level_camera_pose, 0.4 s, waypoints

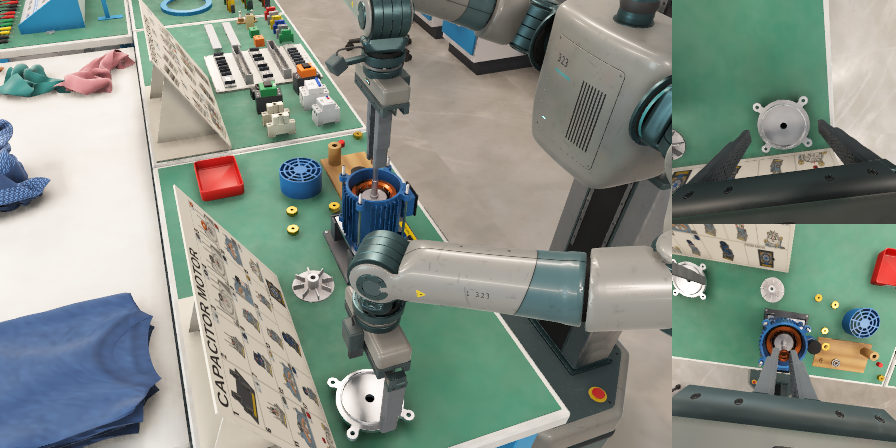R 76 567 835, 0 100 0, -32 0 95, 19. L 57 743 476, -1 100 0, 32 0 -95, 123. Base. Camera 1621, 0 66 75, 100 0 0
R519642459500600500468500595019 L514686369499600500532500405123 B500500500

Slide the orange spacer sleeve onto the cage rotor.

R519649459500600500468500595014 B500499500
